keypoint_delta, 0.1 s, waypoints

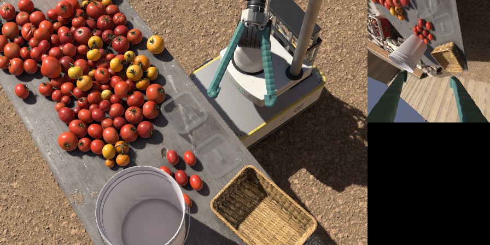R 109 1448 742, -17 43 -89, 94 35 -1, 190. Camera 1895, -6 91 41, 100 7 0

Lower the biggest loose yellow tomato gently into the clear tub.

R490510510509503500491497500
